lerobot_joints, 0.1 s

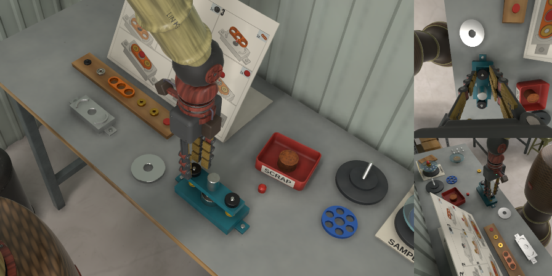R joints -9 10 41 102 1 26 80, 490 77 88, 0 0 -100, 95 31 0, 34. Torso joints 260. Camera 176 -401 867, 37 52 -77, 84 -54 4
{"j1.pos": -9.2, "j2.pos": 10.0, "j3.pos": 41.4, "j4.pos": 102.1, "j5.pos": 0.7, "j6.pos": 26.2, "j7.pos": 80.2, "grip.pos": 26, "t1.pos": 260.0}

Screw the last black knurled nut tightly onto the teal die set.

{"j1.pos": -9.2, "j2.pos": 10.2, "j3.pos": 41.4, "j4.pos": 101.8, "j5.pos": 0.6, "j6.pos": 26.5, "j7.pos": 50.8, "grip.pos": 26, "t1.pos": 260.0}
